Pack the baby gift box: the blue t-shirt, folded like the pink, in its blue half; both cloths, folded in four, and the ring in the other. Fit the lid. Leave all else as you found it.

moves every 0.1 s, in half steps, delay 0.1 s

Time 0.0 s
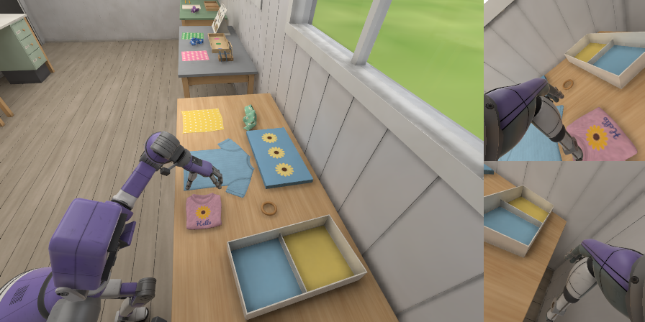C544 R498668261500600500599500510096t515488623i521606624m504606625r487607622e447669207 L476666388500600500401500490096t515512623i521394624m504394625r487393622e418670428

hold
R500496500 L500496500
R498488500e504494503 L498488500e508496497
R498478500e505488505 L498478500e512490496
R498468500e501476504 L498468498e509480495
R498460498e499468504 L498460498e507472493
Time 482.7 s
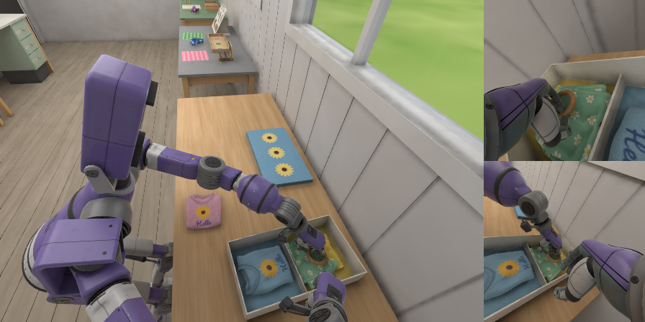C544 R559663298497599513560491579036t515521624i521572626m504572625r488572622e481640249 L573701341505600498405505531001t518466606i519443608m507455563r490457556e484647387

L500516500
L500510500
hold
L500500500
hold
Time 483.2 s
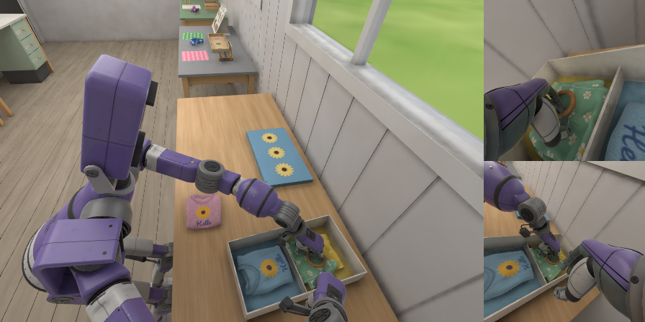C544 R559663298497599513560491579036t515521624i521572626m504572625r488572622e481640249 L574705340505600498405505531001t518466606i519443608m507455563r490457556e483649384

hold
Lt500498499i500503498
Lt500499500i500501500
Lt500501500i500499500
Lt500502500i500499500
Lt500502500i500498499
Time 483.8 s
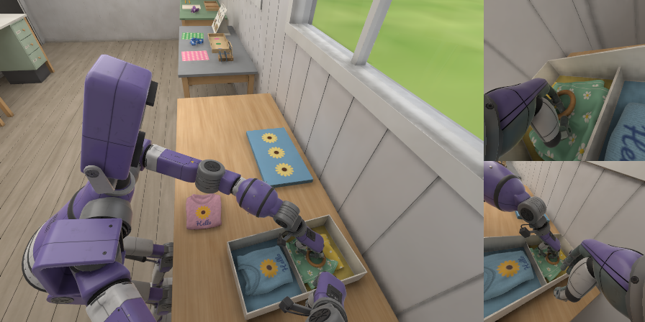C544 R559663298497599513560491579036t515521624i521572626m504572625r488572622e481640249 L574705340505600498405505531002t518466606i518442608m507455563r490457556e483649385

Lt500503501i500498500
Lt500505500i500493500m500500502r500501501
Lt500505501i499493500m500501506r500501505
Lt500503500m500500506r500501505
Lm500500506r500501506
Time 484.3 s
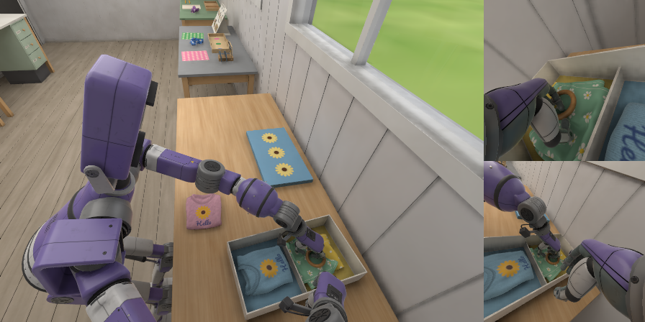C544 R559663298497599513560491579036t515521624i521572626m504572625r488572622e481640249 L574705340505600498405505531011t517472606i518436608m507456566r490458558e483649385

Lm500500505r500501505
Lm500501504
Lr500500502
hold
Lm500500501
L500496500
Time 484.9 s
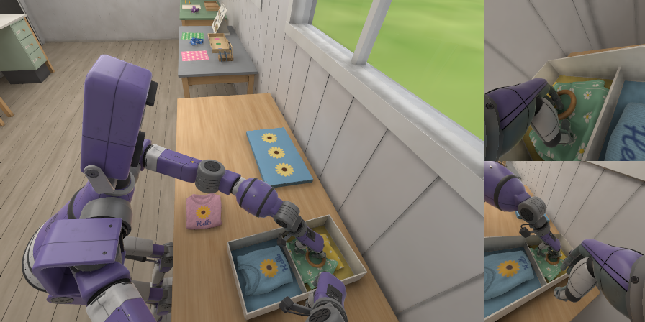C544 R559663298497599513560491579036t515521624i521572626m504572625r488572622e481640249 L574705340505600498405505531013t518473607i517434608m507457574r490460566e483649385

L500492500
L500484500
L500478500
L500476500
L500474502
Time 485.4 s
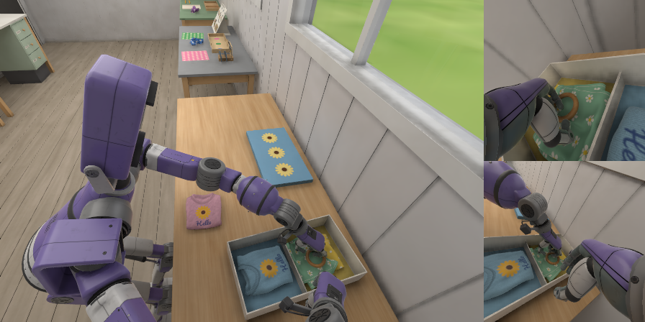C544 R559663298497599513560491579036t515521624i521572626m504572625r488572622e481640249 L574701340505600498405505531013t518473607i517434608m507457574r490459566e483647386

L498466500
L496458503
L497454504
L495454505
L495456505e503474522
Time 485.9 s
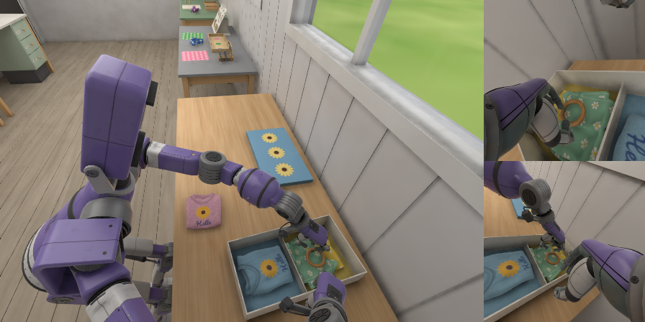C544 R559663298497599513560491579036t515521624i521572626m504572625r488572622e481640249 L573691341505600498405506531013t518473607i517434608m507457574r490459566e485643391

L493456507e505466524
L486456516500498500500e503466542
L475456527500496502500e500470561
L463458543498492502500e496482581
L453458557498488502500
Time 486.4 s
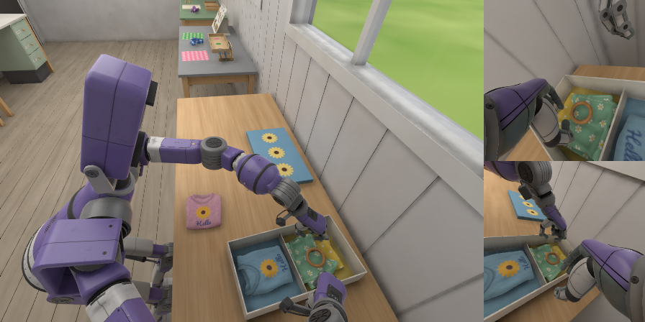C544 R559663298497599513560491579036t515521624i521572626m504572625r488572622e481640249 L569679346505600499404505529013t518473607i517434608m507457574r490459566e486636401

L441456572500484500500
L436456579500484500500
L441466572500486502500
L455476554500488502500
L476486529
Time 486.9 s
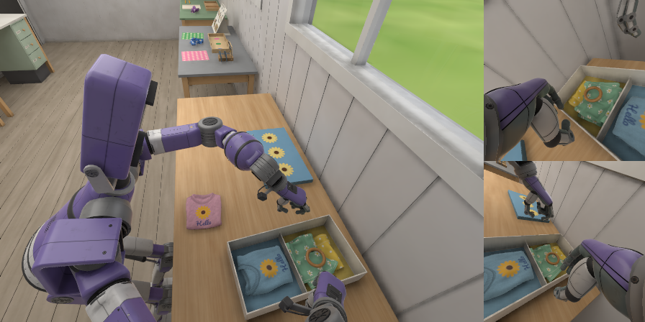C544 R559663298497599513560491579036t515521624i521572626m504572625r488572622e481640249 L554669364506600499401506516013t518473607i517434608m507457574r490459566e481632426

L491494511
L500500500
L500500500500500502500
hold
B500503500
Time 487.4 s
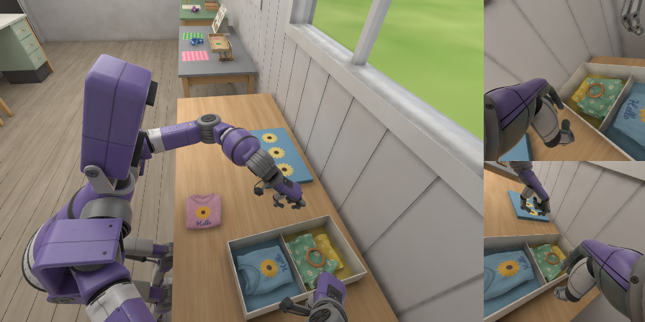C544 R559663298497599513560491579036t515521624i521572626m504572625r488572622e481640249 L552668366505600499401505514013t518473607i517434608m507457574r490459566e480631430

B501509500
B502516500
B502522500
B502528500
L500500500 B503531500
